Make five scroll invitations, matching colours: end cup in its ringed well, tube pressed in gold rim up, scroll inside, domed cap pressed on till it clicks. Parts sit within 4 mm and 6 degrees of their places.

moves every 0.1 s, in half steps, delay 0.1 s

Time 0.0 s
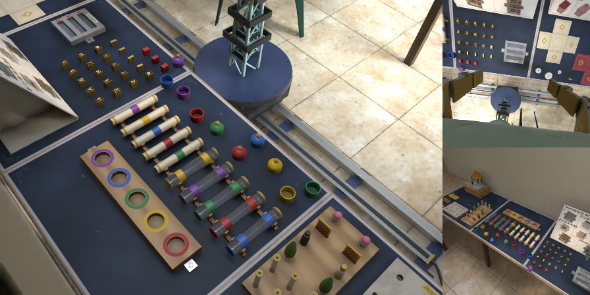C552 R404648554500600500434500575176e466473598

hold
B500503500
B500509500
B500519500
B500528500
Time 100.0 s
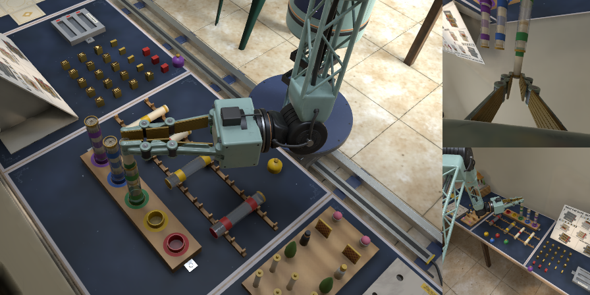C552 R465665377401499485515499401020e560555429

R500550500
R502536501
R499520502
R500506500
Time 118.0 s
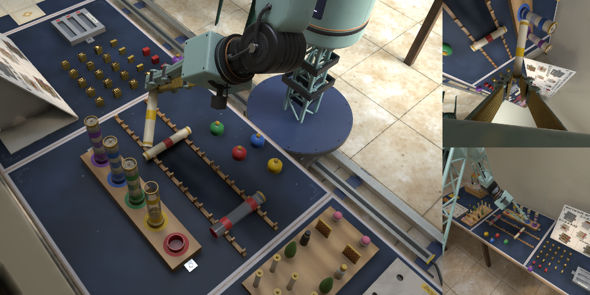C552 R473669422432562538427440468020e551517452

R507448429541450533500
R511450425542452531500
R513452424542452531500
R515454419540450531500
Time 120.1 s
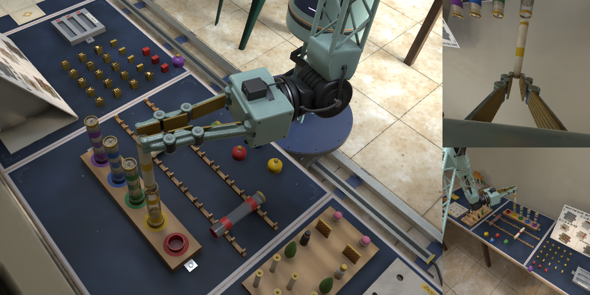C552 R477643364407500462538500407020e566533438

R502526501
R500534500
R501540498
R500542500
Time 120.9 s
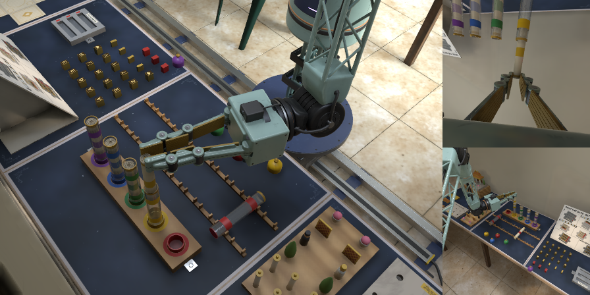C552 R477658363407500462538500407020e565546431

R500566500
R500564500
R500552500
R500536500
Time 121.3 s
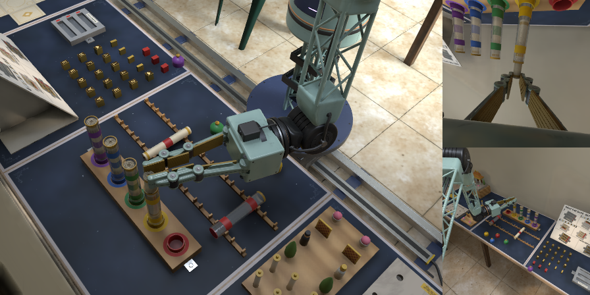C552 R478672363407499463537500407020e564559426

R499518502
hold
hold
hold
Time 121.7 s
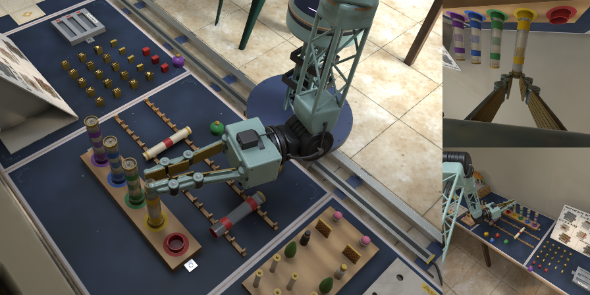C552 R478677364407499462538500407020e563564425

R500500500500500500514
hold
hold
hold
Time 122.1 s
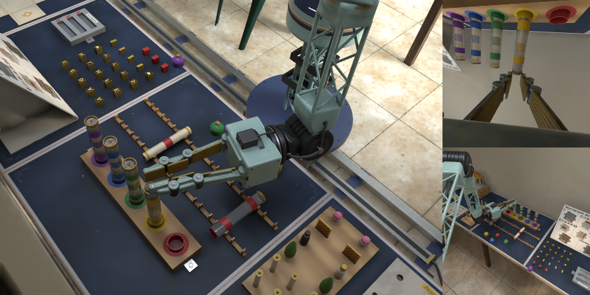C552 R478677364408500462538500408032e563563425

R513492505
R533478514500502500500
R549474519489512494500
R553486518474530485500
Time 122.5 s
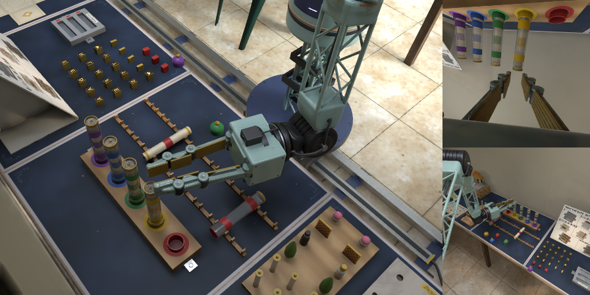C552 R481675365408500462538500408034e566561425

R552500516463546477503
R548506514460552474500
R542512512458554473500
R538514511457554472500
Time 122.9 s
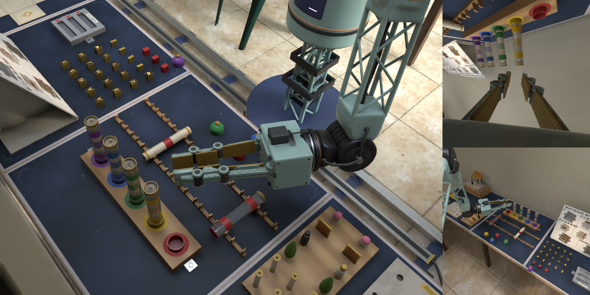C552 R492674369401508487510472404035e581558424

R537516508459550471500
R535516508459548471500
R535516508458548473500
R537518510459548471500
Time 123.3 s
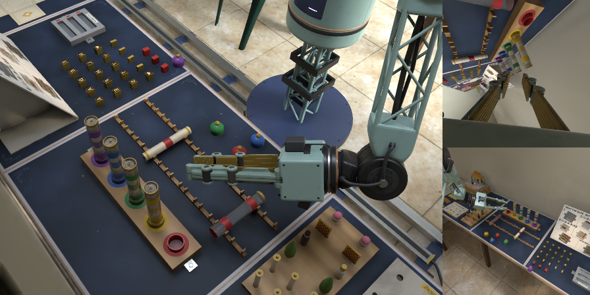C552 R500677372406528519468446422037e586557423

R537520510457550471503
R537520508455550470500
R539522509455550470500
R538522511457550471500
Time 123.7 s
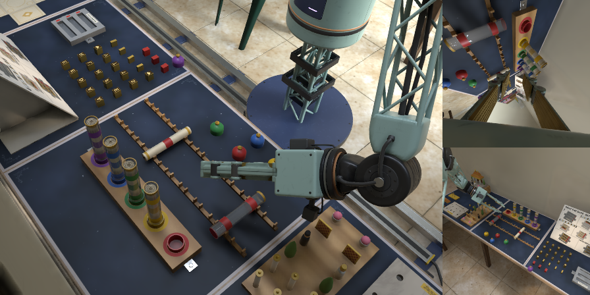C552 R508682374425554537434436460040e582552426

R540524507456550468500
R541528510456550468500
R541526510456550468500
R541528510456550468500
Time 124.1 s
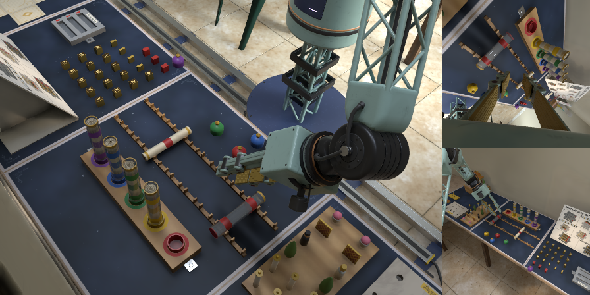C552 R518687376452579538417445507040e574542431

R541530510454550467500
R544532509454550467500
R539536509456546468500
R535540508462542470500
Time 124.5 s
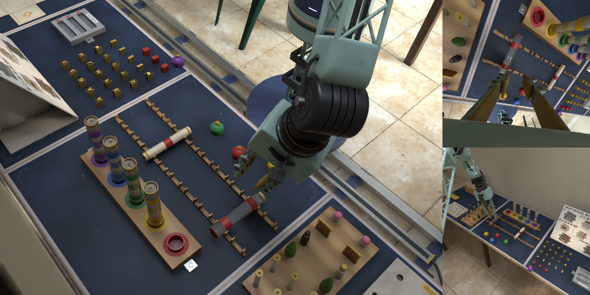C552 R527695378480596522419471552040e565529440

R525538507468532476500
R516540503479522482500
R507530504487512487500
hold
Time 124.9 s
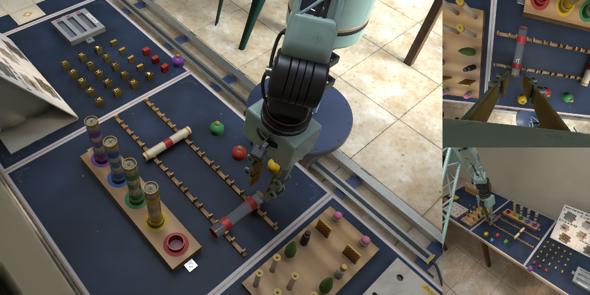C552 R534703379497600502433496574040e558525445

R500502500
R500500500
hold
hold
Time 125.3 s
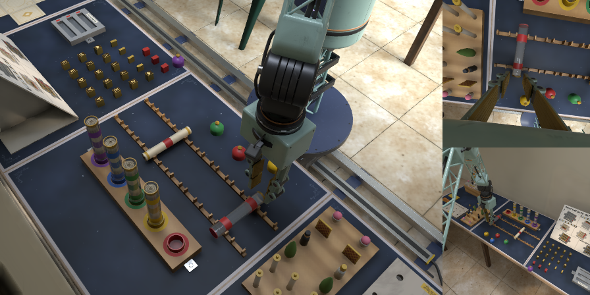C552 R534705379500600500434500575040e556525445

R500516500
R502534501
R502540501
R500530500
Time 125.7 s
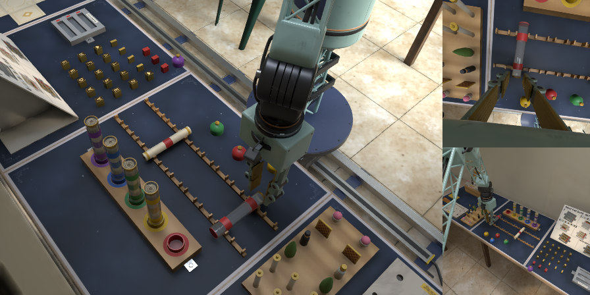C552 R534709380501600500434500575040e555528444

R498514499
R500506500
hold
R500500500499502502479
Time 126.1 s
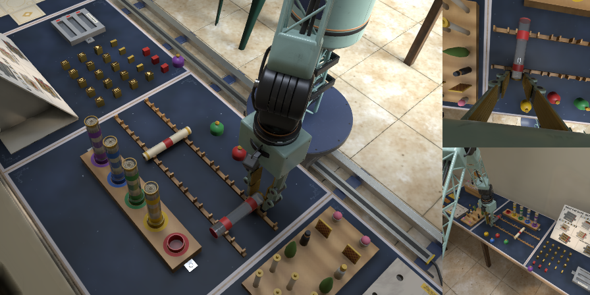C552 R534713380501600500434500575040e555531442

hold
R500500500500500500500
hold
R500500500
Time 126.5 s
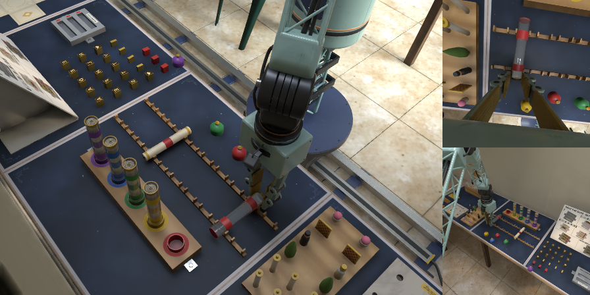C552 R534713380500600500434500575029e555531442

hold
hold
hold
R500472500
R497446501504496501500
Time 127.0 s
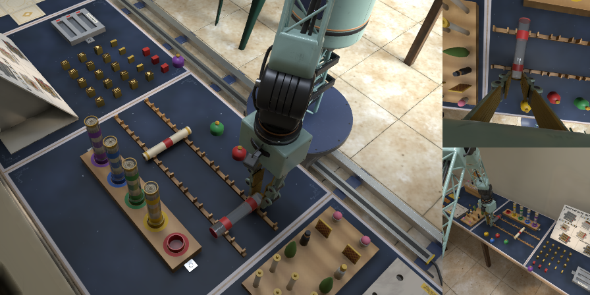C552 R534713380500600500434500575028e555531442

R484434503517478512500
R468444500532462524500
R460456499540456531500
R456462498543452536500
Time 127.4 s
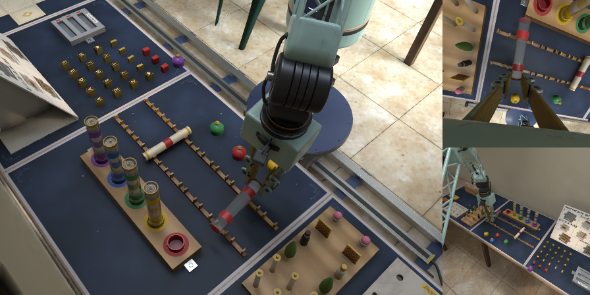C552 R529699380490599512421484560028e559525444

R455468495542450538500
R458470494542450538500
R461474491538454536500
R463476490535458533500
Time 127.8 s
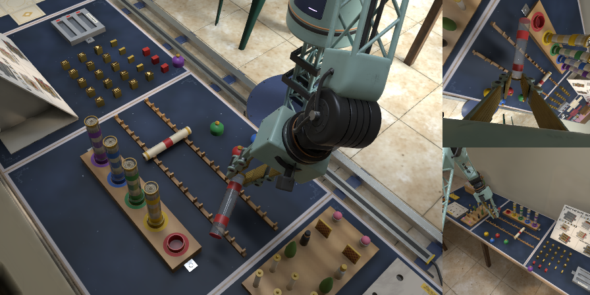C552 R520692379461587531413454520028e569534436

R464474488537454534500
R462472483538450536500
R463470479540448537500
R463470477540448537500
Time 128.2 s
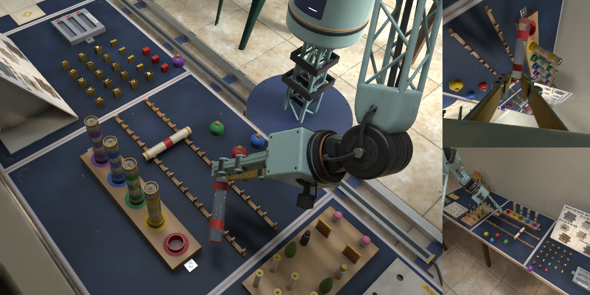C552 R511686376433567533426437476028e578543430

R463472477538448536500
R467472474538448536500
R470474471539448534500
R471476467539448534500
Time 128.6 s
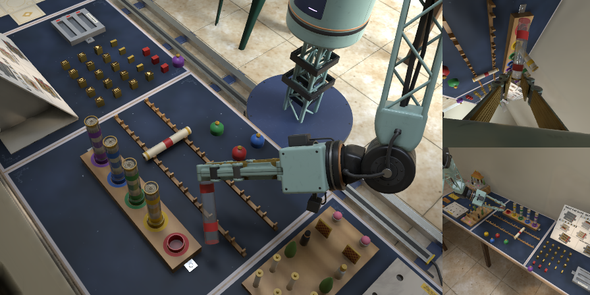C552 R503679371410540518459437435028e586550426

R473478468539448534500
R477480467540448533500
R483486469535454529500
R484490471530458525500
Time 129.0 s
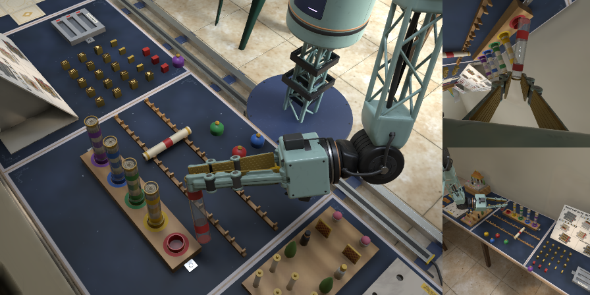C552 R498675364402517491501455411028e586554424

R483490469533456528500
R480492466535454529500
R479498463533454526500
R478502465528460522500
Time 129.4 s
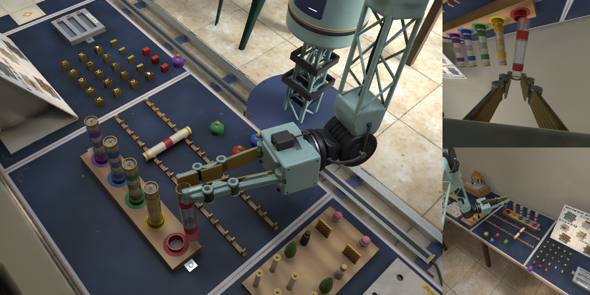C552 R494672357407504463536482408028e579557424

R479508468521468518500
R479512474513478511500
R488510485506488506500
hold
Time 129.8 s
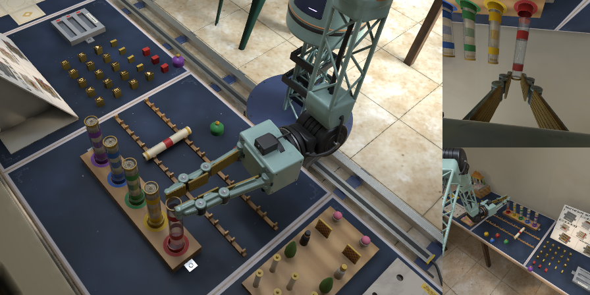C552 R489674350416500446554499416028e568559425

hold
hold
R500508500
R501516503
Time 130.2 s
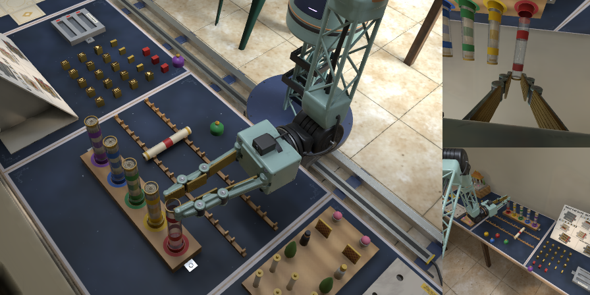C552 R489674350416500445555500416028e567560425

R502520501
R500522500
R500524500
R500522500
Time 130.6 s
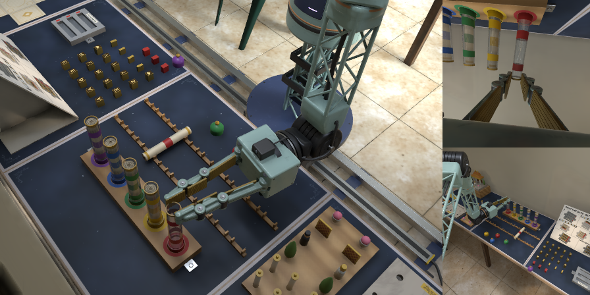C552 R490679350416500445555500416028e566564424

R500518500
R500516500
hold
hold
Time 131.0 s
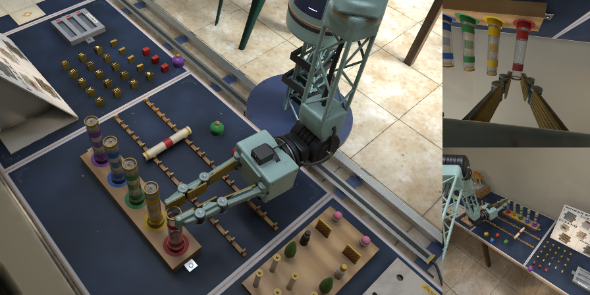C552 R490682350416499445555500416028e566568423

hold
hold
R500502500501500498515
R500502500501500498513
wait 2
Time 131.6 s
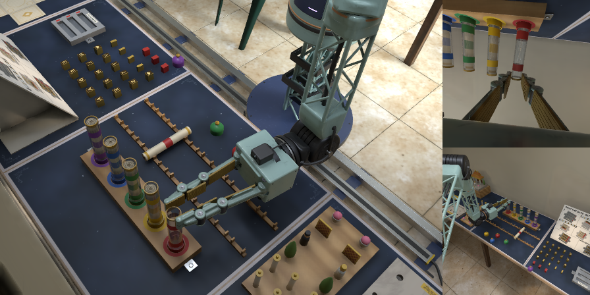C552 R490682350416500445555500416038e566567423

R503496503
R519484513
R533474526496504499500
R532476543485520489500
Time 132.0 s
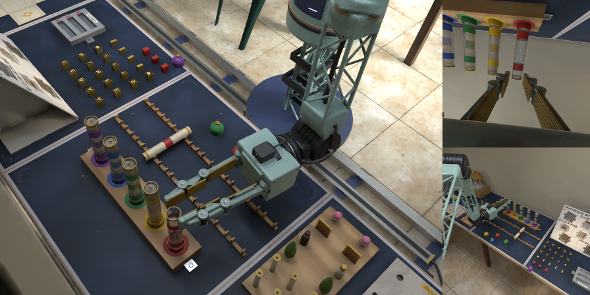C552 R491681352417500445555500417042e567566424

R519488555472536478497
R509498560465548473500
R499504559463552473500
R496508556464554471500
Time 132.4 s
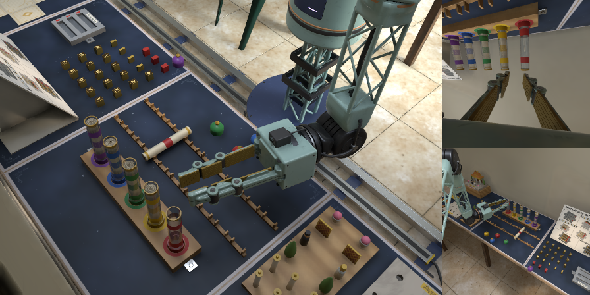C552 R496678363407504462536477409042e578560423

R496510556464554469500
R496512554462554468495
R496512554462552468497
R494512555462550468500
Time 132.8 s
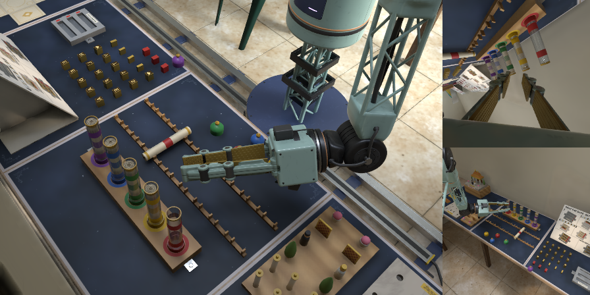C552 R495680375402519496494448415037e583555424

R493512557462550468500
R494514555461552466500
R494514555461552466500
R493516557463550466500
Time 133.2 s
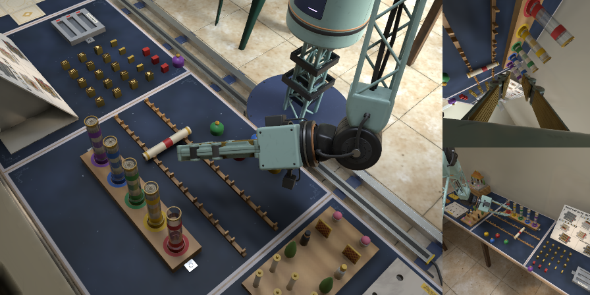C552 R494683387412543521454433442036e577546429

R495518559461550466497
R495518559461550466500
R495518559461550466500
R492522561461550466500
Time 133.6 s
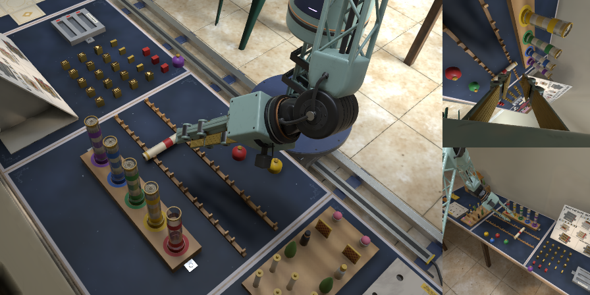C552 R492687400434568533425435484033e565533438

R491522563461550466500
R494522561459550465500
R493524563460550463500
R493526563460550463500
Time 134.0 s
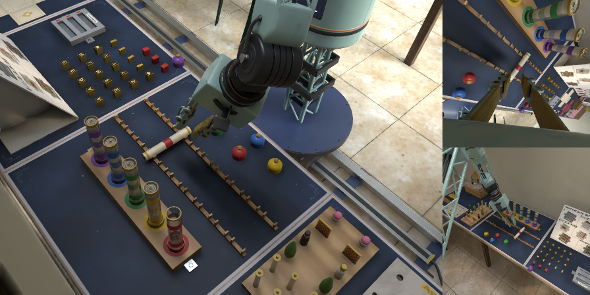C552 R491692413463588528416455530033e548520451

R492532561459548465500
R493536552464542471500
R491538544470534475500
R494540530481524481500
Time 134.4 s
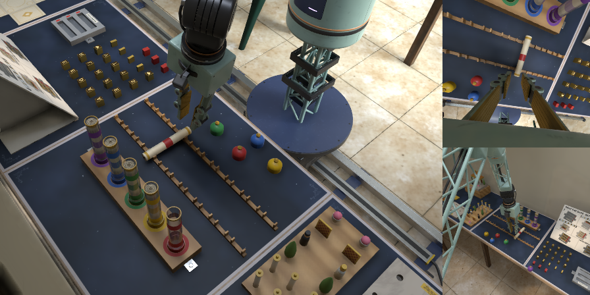C552 R490699426490599509426486566033e530513467

R494536517487514487500
R498522506
hold
hold
